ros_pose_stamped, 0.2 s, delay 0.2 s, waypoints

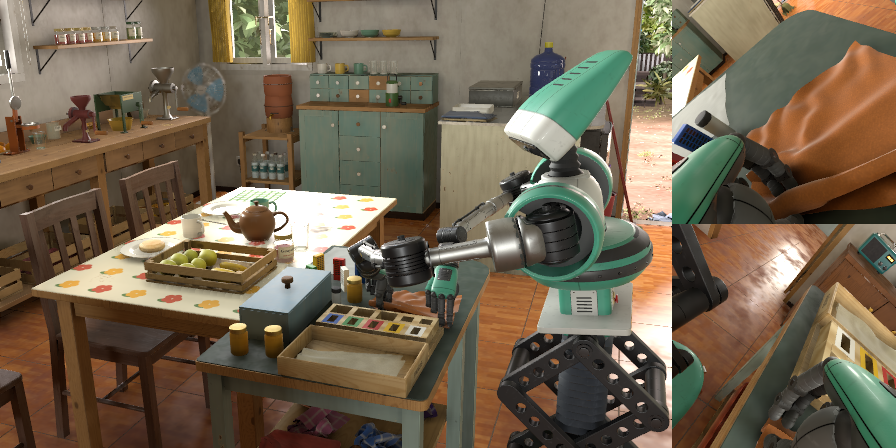R 317 -55 816, 1 -1 -100, -5 100 -1, 12, tips 17 32 124, 24 59 125, 6 60 125, -10 40 66, -21 39 59. L 504 -84 815, -1 0 -100, -3 100 0, 21, tips 15 -30 124, 24 -64 125, 6 -68 125, -10 -40 66, -22 -39 59. Base. Camera -79 1595 1594, 38 -88 -29, -92 -39 -2
right_pose: {position: {x: 0.3167, y: -0.0545, z: 0.8157}, orientation: {x: -0.024, y: 1.000, z: -0.003, w: 0.005}}
right_gripper: {position: 0.0120}
right_thumb: {thumb_x: 0.0169, thumb_y: 0.0324, thumb_z: 0.1244}
right_index: {index_x: 0.0239, index_y: 0.0590, index_z: 0.1255}
right_middle: {middle_x: 0.0063, middle_y: 0.0598, middle_z: 0.1254}
right_ring: {ring_x: -0.0097, ring_y: 0.0400, ring_z: 0.0657}
right_little: {little_x: -0.0214, little_y: 0.0388, little_z: 0.0592}
left_pose: {position: {x: 0.5043, y: -0.0841, z: 0.8151}, orientation: {x: 0.013, y: -1.000, z: 0.002, w: 0.006}}
left_gripper: {position: 0.0208}
left_thumb: {thumb_x: 0.0152, thumb_y: -0.0300, thumb_z: 0.1241}
left_index: {index_x: 0.0238, index_y: -0.0637, index_z: 0.1253}
left_middle: {middle_x: 0.0060, middle_y: -0.0681, middle_z: 0.1253}
left_ring: {ring_x: -0.0103, ring_y: -0.0398, ring_z: 0.0657}
left_little: {little_x: -0.0215, little_y: -0.0393, little_z: 0.0591}
base: {forward: 0.0000, left: 0.0000, turn_left: 0.000}

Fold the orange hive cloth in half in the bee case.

right_pose: {position: {x: 0.3170, y: -0.0550, z: 0.8160}, orientation: {x: -0.020, y: 1.000, z: -0.003, w: 0.006}}
right_gripper: {position: 0.0160}
right_thumb: {thumb_x: 0.0153, thumb_y: 0.0309, thumb_z: 0.1244}
right_index: {index_x: 0.0239, index_y: 0.0631, index_z: 0.1255}
right_middle: {middle_x: 0.0063, middle_y: 0.0618, middle_z: 0.1254}
right_ring: {ring_x: -0.0097, ring_y: 0.0400, ring_z: 0.0658}
right_little: {little_x: -0.0210, little_y: 0.0390, little_z: 0.0591}
left_pose: {position: {x: 0.5045, y: -0.0843, z: 0.8155}, orientation: {x: 0.012, y: -1.000, z: 0.001, w: 0.004}}
left_gripper: {position: 0.0309}
left_thumb: {thumb_x: 0.0152, thumb_y: -0.0248, thumb_z: 0.1241}
left_index: {index_x: 0.0238, index_y: -0.0677, index_z: 0.1253}
left_middle: {middle_x: 0.0070, middle_y: -0.0731, middle_z: 0.1253}
left_ring: {ring_x: -0.0103, ring_y: -0.0397, ring_z: 0.0658}
left_little: {little_x: -0.0212, little_y: -0.0393, little_z: 0.0591}
base: {forward: -0.0001, left: -0.0005, turn_left: 0.000}
